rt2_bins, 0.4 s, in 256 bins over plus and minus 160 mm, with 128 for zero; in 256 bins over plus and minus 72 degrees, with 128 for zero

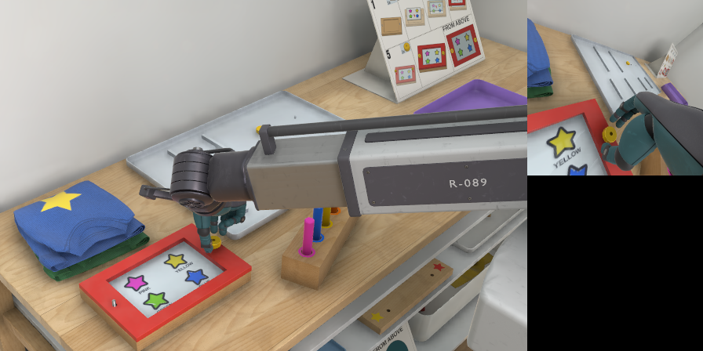R 611 196 60, -2 -1 -100, 50 -87 0, 37, tips 15 22 122, 23 74 123, 6 73 123, -8 30 73, -18 31 66. Base. Camera -115 811 842, 58 -59 -56, -70 -72 3

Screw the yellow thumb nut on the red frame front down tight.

0 130 128 128 128 128 211 155 128 128 128 128 128 128 128 128 128 128 128 131 128 128 129 128 128 128
